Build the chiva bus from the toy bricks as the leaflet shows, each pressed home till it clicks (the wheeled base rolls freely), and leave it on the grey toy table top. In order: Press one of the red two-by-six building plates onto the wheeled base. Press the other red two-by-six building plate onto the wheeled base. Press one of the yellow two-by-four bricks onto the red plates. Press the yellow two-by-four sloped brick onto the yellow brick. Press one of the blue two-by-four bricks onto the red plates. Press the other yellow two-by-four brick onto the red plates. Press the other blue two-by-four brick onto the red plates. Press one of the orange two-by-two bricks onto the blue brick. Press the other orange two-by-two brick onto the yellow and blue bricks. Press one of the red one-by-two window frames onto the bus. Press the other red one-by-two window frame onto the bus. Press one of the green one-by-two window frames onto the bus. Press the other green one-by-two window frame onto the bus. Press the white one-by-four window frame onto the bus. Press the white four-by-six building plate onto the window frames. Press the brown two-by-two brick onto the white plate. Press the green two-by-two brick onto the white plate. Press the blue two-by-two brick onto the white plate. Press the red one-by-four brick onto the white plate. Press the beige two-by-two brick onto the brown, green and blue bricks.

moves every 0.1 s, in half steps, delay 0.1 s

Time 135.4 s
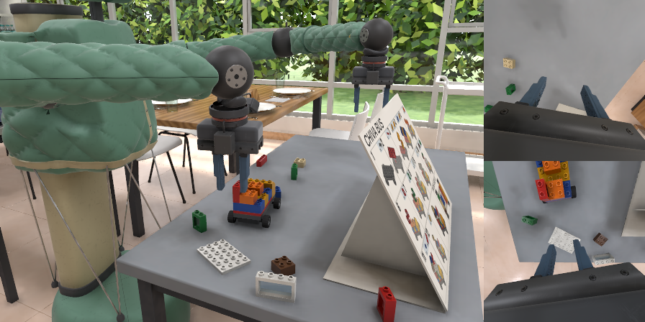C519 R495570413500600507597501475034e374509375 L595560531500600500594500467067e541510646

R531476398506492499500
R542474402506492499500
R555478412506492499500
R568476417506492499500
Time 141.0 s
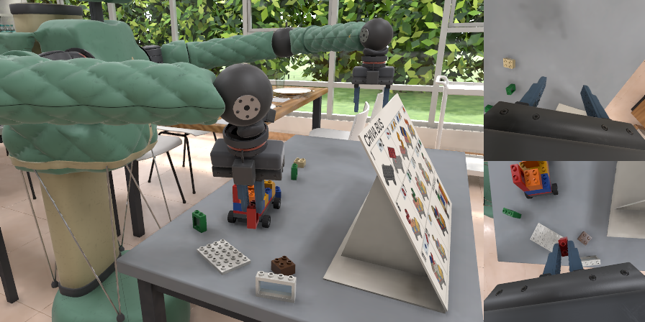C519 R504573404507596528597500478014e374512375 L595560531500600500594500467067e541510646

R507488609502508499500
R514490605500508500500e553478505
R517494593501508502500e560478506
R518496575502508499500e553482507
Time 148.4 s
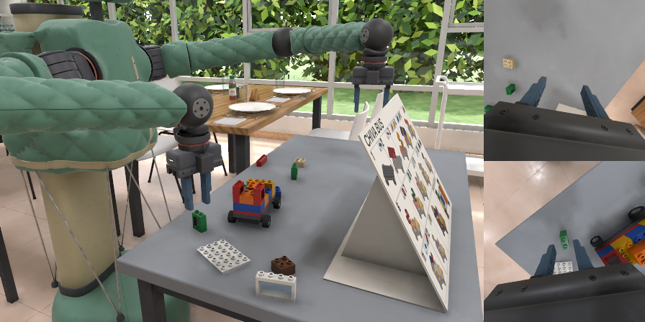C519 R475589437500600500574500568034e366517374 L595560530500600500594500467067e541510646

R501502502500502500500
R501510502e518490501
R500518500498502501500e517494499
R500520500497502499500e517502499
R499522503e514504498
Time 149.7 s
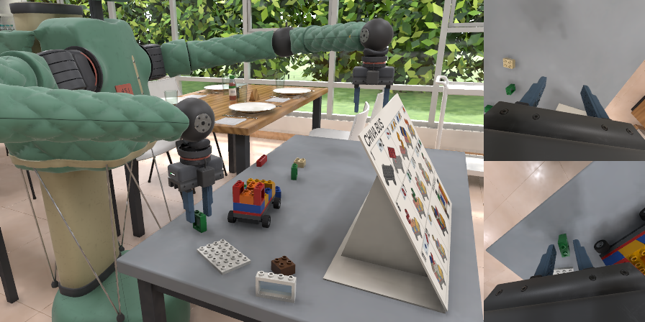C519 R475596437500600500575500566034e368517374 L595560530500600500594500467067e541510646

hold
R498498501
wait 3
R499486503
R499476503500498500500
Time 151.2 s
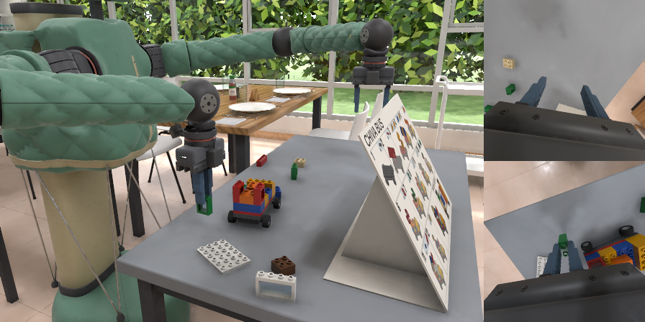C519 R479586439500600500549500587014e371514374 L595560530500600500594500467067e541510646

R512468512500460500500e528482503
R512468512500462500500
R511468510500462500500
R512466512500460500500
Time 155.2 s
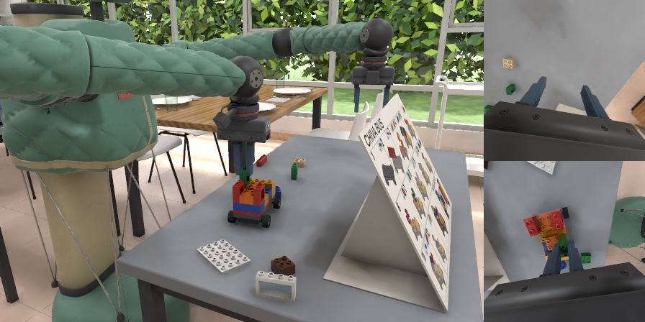C519 R501578455500600500405500531014e401504379 L595560531500600500594500467067e541510646

R499506503
R498506501
R498504501
R501500502
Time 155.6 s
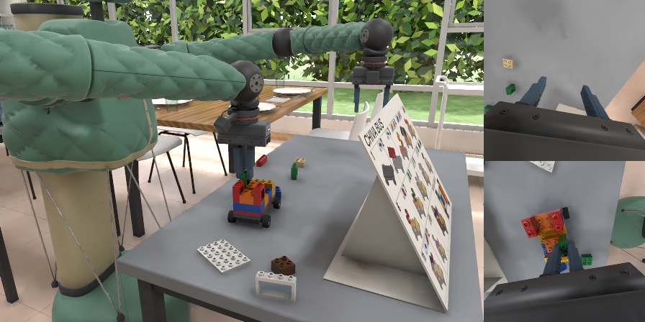C519 R501580454500600500405500531014e401505379 L595560530500600500594500467067e541510646

R501500502
R501504502
R498508501
R498510501
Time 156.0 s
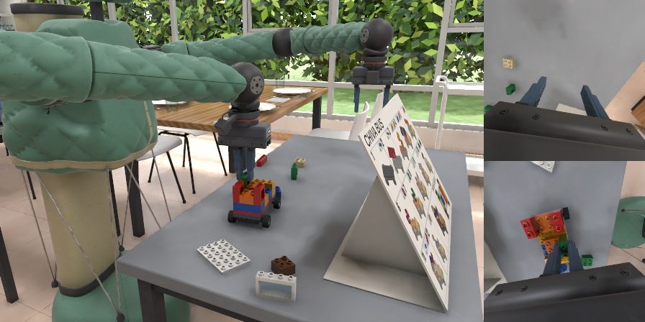C519 R501581454500600500405500531014e402505379 L595560531500600500594500467067e541510646

R499508503
hold
hold
R500506500
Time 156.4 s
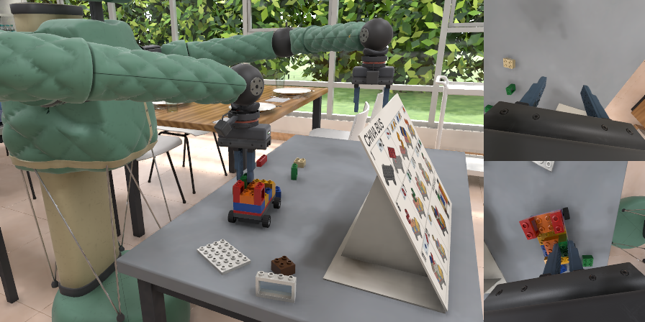C519 R501582455500600500405500531014e402506379 L595560531500600500594500467067e541510646

R500504500
R498502501
R498500501
hold
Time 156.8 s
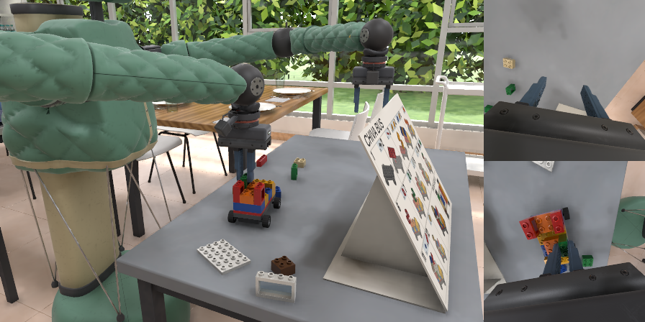C519 R501582454500600500405500531014e402506379 L595560530500600500594500467067e541510646

hold
hold
R499500503499498498512
hold
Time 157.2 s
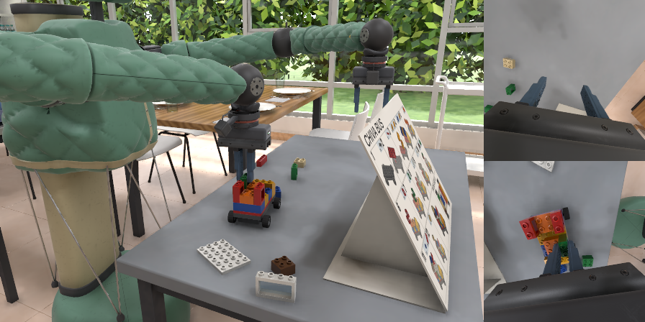C519 R501582454500600500405500531014e402506379 L595560530500600500594500467067e541510646

R498500501500500500500
hold
R499496503
hold
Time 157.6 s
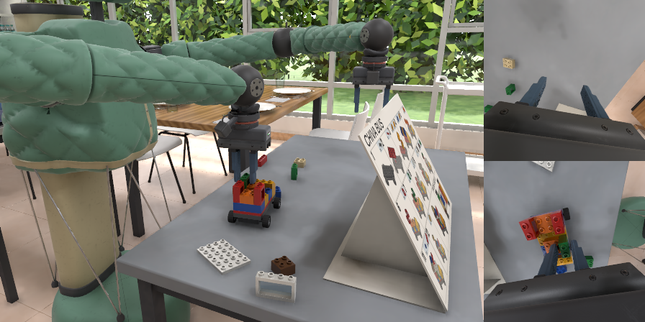C519 R501582454500600500405500531026e401506379 L595560530500600500594500467067e541510646

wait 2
R499488503
R499478503
R499466503e509486505
R501460506500500500508
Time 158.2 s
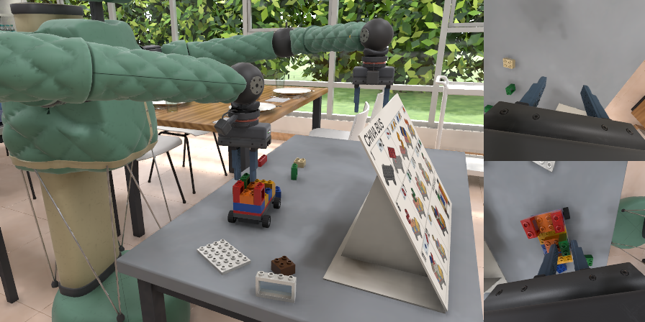C519 R501580454500600500405500531026e401505379 L595560530500600500594500467067e541510646

R514468527
R529482551498498501500
R541494567
R543500573500498500500e592480534
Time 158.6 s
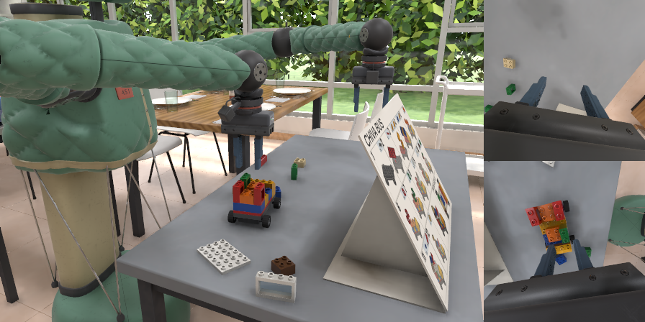C519 R504575459500600500405500530034e407502381 L595559531500600500594500467067e541510646

R547506580
R548508584499496498500
R551514585
R552514586500496500500e605498554
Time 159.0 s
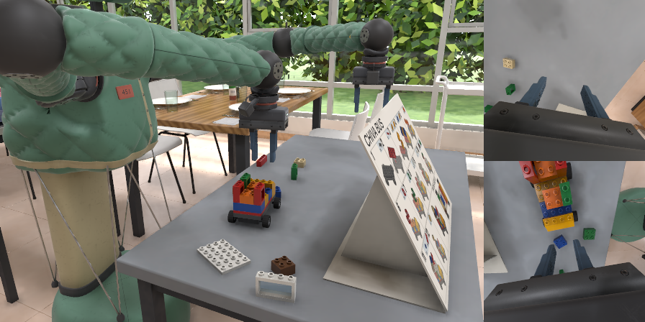C519 R514576475500600500404500529034e425498388 L595560531500600500594500467067e541510646

R552518586e601500556
R552520586501496497500e599506561
R551526585e596514562
R546530578500498500500e588518559
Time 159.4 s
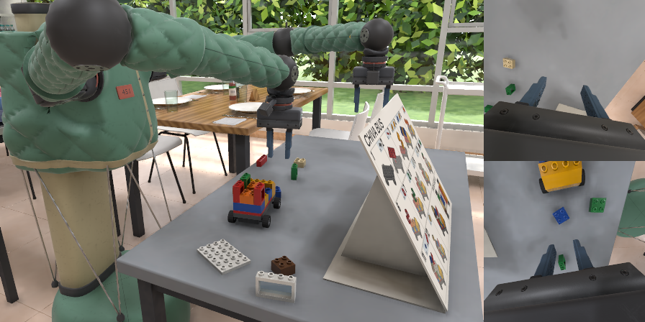C519 R525580492500600500404500527034e445497399 L595560531500600500594500467067e541510646

R541528572500498500500e581522558
R533524560e562518547
R523518542
R517512528
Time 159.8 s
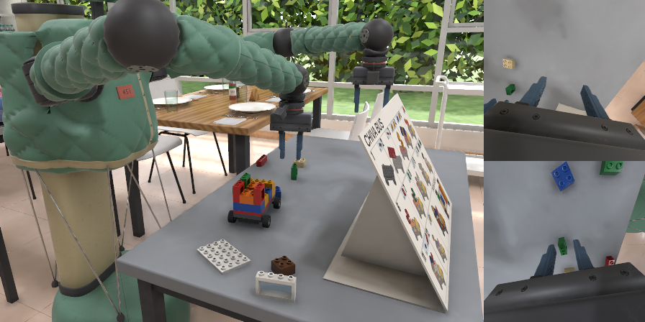C519 R534587507499600500403500525034e460499410 L595560531500600500594500467067e541510646

R507506515502498499500
hold
R498498501
hold
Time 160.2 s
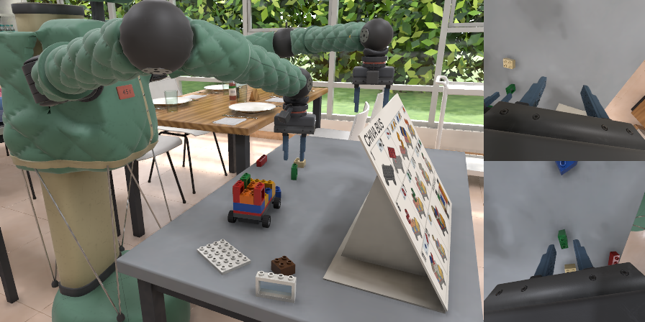C519 R536589511500600500403500524034e463500413 L595560531500600500594500467067e541510646

hold
hold
R497498499
hold
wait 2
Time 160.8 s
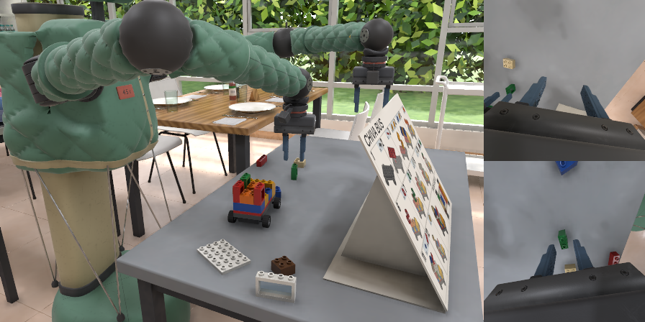C519 R536589511500600500403500524034e463500413 L595560531500600500594500467067e541510646

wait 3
R500502500
R502510499
R500518500
R500522500499498498500
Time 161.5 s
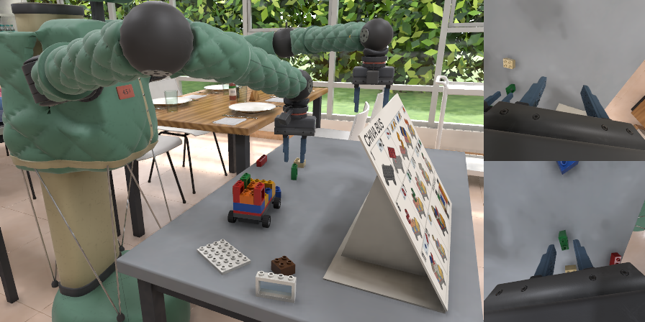C519 R536591511500600500403500524034e463501413 L595560531500600500594500467067e541510646

R499522498
R499520498
R498512501
R498506501
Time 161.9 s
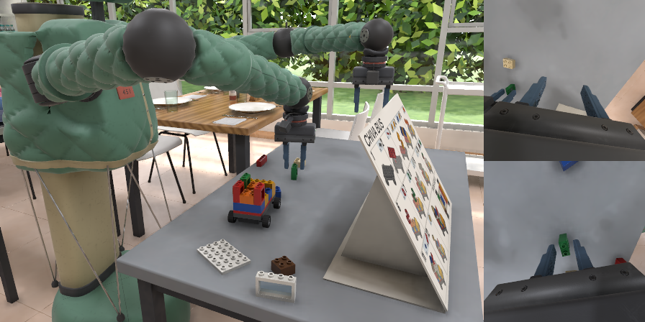C519 R537596510500600500403500523034e464503413 L595560531500600500594500467067e541510646

R498500501
hold
R498496501500500500473
hold
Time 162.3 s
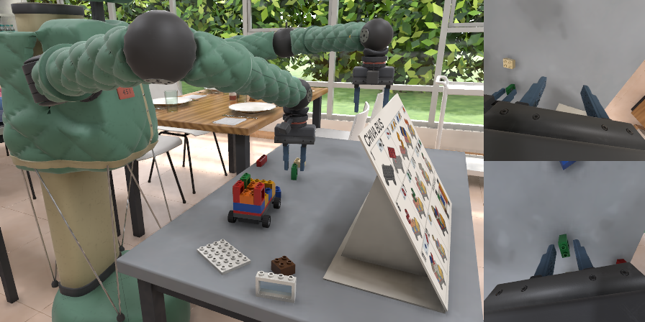C519 R537596510500600500403500523034e464504413 L595560531500600500594500467067e541510646

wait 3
R498498501
hold
hold
R498488501
R497476497
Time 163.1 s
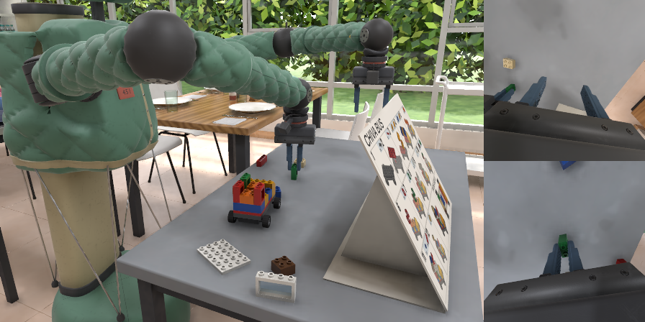C519 R537596510500600500403500523014e465504413 L595560531500600500594500467067e541510646

R489464476500502500500
R480460454e465488472
R472456436500502500500e449484459
R468454429500502500500
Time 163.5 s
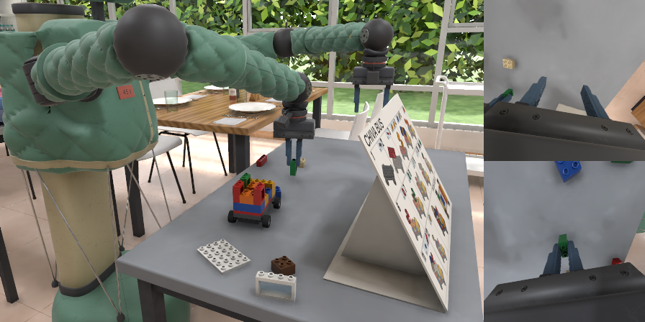C519 R535590506500600500403500524014e460501409 L595560531500600500594500467067e541510646

R467452421500504500500
R465452417499504503500
R462454414499504503500e429494455
R463456416500504500500e429496459
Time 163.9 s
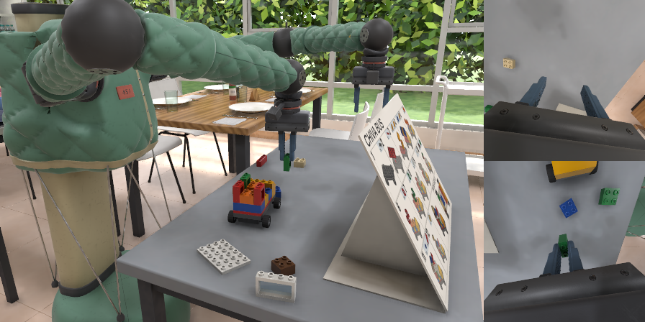C519 R528581490500600500404500526014e445498399 L595560531500600500594500467067e541510646

R462462414500504500500e424502457
R463470411500504500500e426508461
R462480410498504501500e430512466
R464486413e430520466
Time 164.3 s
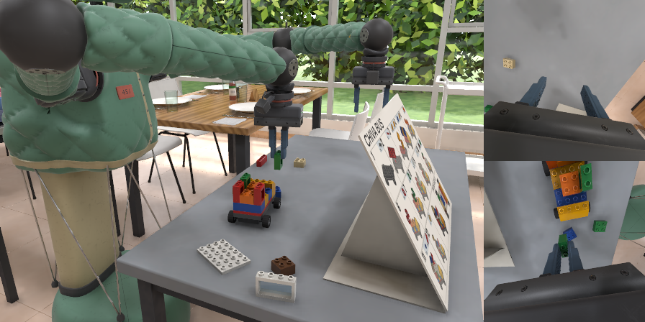C519 R521574472500600501404500529014e427497389 L595560531500600500594500467067e541510646

R466494423498502501500e439520472
R472500438500502500500e454518481
R480502454500502500500e471512489
R485504467
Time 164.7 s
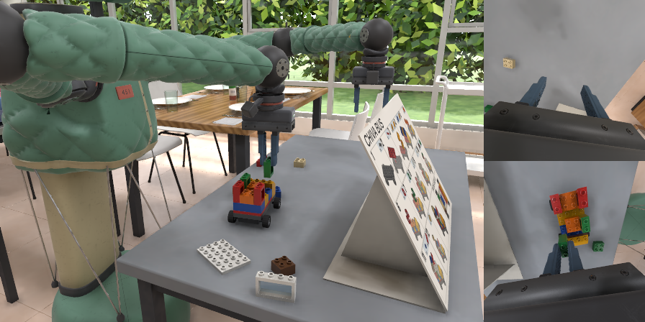C519 R514573455500600500405500531014e412500383 L595560530500600500594500467067e541510646

R492500482498502501500
hold
R499496503
hold
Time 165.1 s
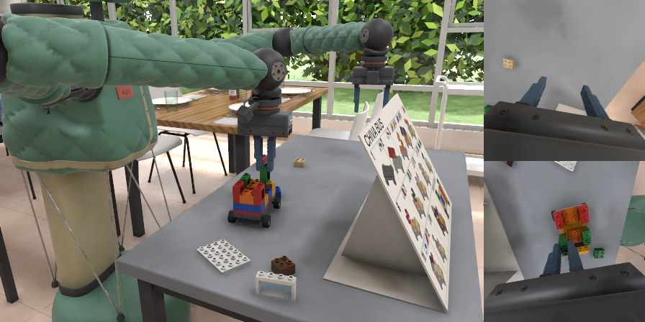C519 R512574450500600500405500532014e407501381 L595560531500600500594500467067e541510646

hold
hold
R499496503
R500496504
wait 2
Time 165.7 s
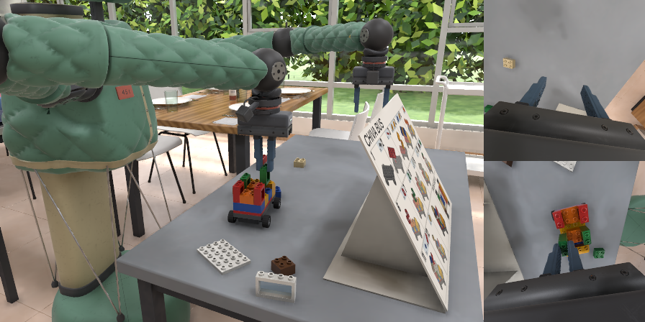C519 R512574450500600500405500532014e408501381 L595560530500600500594500467067e541510646

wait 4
R500500500499500498500
R500506500500500496500
R498508501500500496500
R498508501
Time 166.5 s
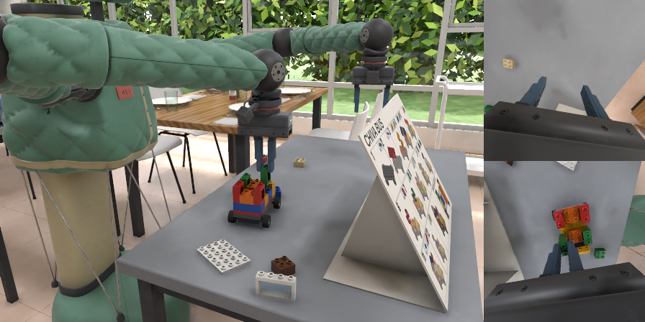C519 R512575450501600500405501532014e407502381 L595560531500600500594500467067e541510646

R499510503
R499510503
R499510503
R496510502
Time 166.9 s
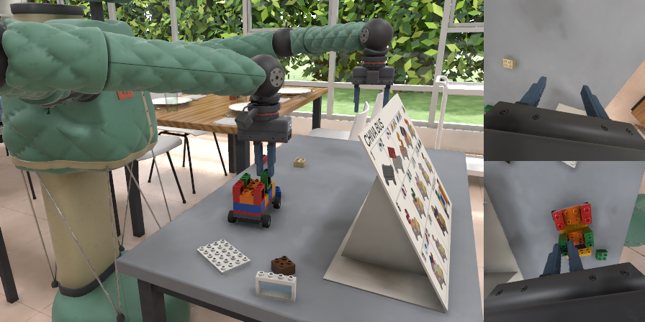C519 R512577450502600500405502532014e407503381 L595560530500600500594500467067e541510646

R496510502
R499506503
R499504503
R499504503
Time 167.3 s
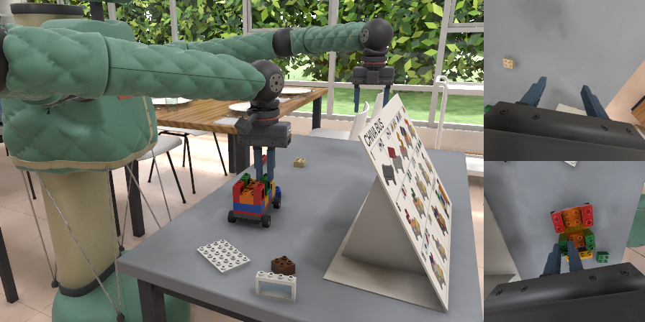C519 R512580450502600500405502532014e407504381 L595560530500600500594500467067e541510646

R497506503
hold
R496512502
R496516502
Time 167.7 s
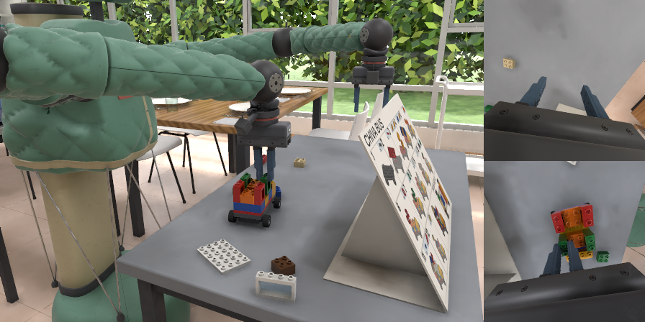C519 R512580450503600500405502532014e407504381 L595560531500600500594500467067e541510646

R496520502
R496522502
R496524500
hold
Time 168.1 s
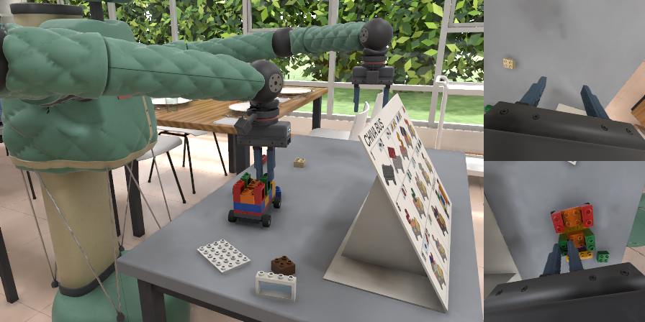C519 R512580451503600500405503532014e407504381 L595559531500600500594500467067e541510645

R496522500
R496520502
R496518502
R496516502
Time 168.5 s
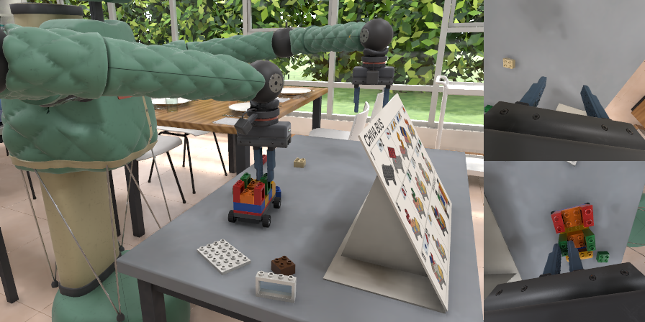C519 R512580450503600500405502532014e407504381 L595560531500600500594500467067e541510645

hold
hold
hold
hold
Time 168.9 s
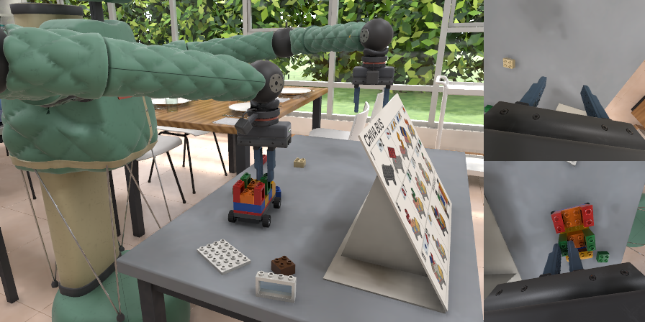C519 R512580450502600500405502532014e407504381 L595560530500600500594500467067e541510645

R496506502
R496498502
R496492502
R496490502
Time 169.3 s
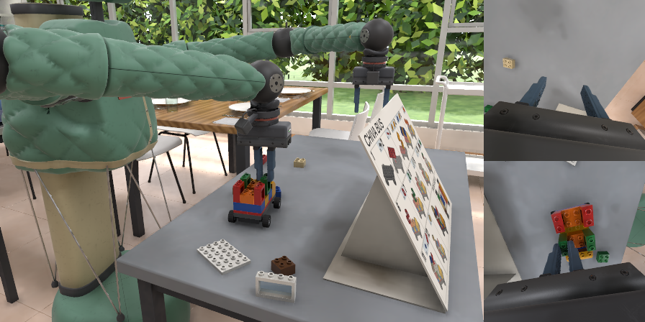C519 R512580450502600500405502532014e407505381 L595560530500600500594500467067e541510645

R497490503
hold
R497496503
hold
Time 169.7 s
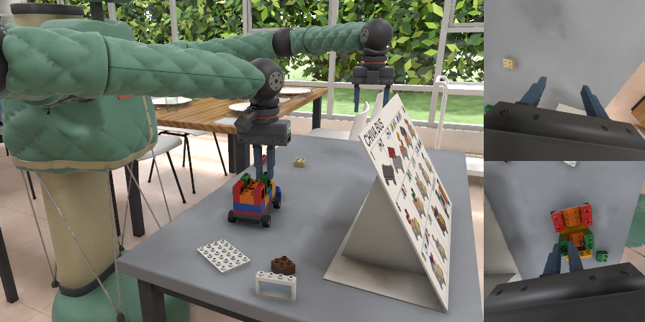C519 R512579450502600500405502532014e407504381 L595559531500600500594500467067e541510646

hold
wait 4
R499500503500502500500
R501502502
R501504502500502500500e515498504
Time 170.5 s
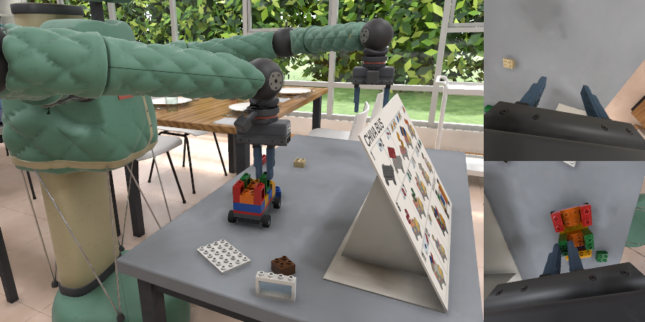C519 R512579450502600500405502532014e407504380 L595560530500600500594500467067e541510646

R499504503
R499504503
R499506503
R496506502
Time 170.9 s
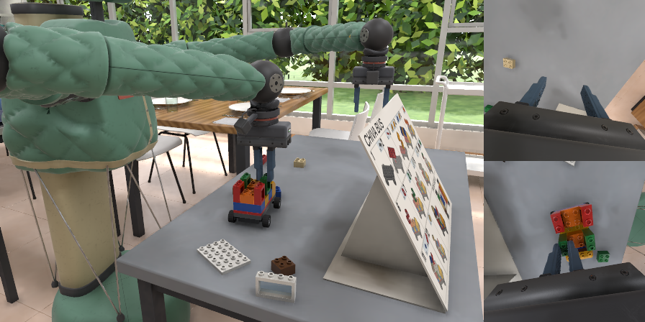C519 R512580450502600500406502533014e407504381 L595560531500600500594500467067e541510646

R496508502
R496512502498500501500
R496518502
R496522502
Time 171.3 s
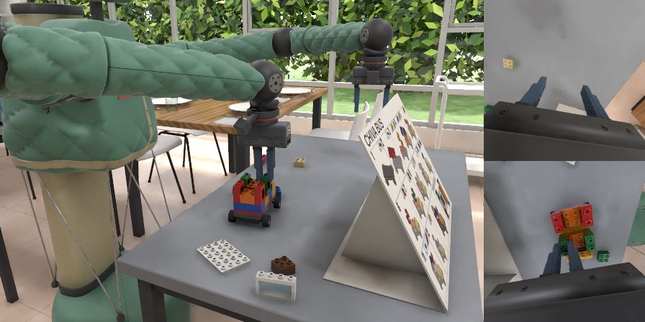C519 R512580450503600500406503533014e407504381 L595560531500600500594500467067e541510646

R496524502
hold
hold
hold
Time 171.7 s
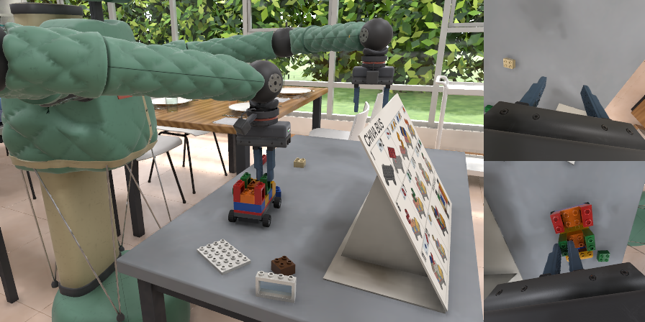C519 R512580451503600500406503533014e407504381 L595560531500600500594500467067e541510645

R496520500
hold
R496518500
R496516502
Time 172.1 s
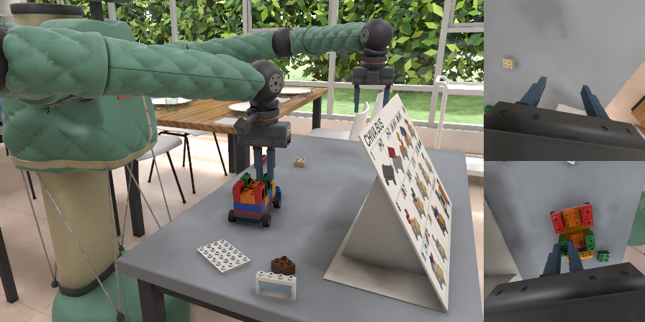C519 R512580451503600500406503533014e407504381 L595560531500600500594500467067e541510645

hold
hold
hold
R496506502
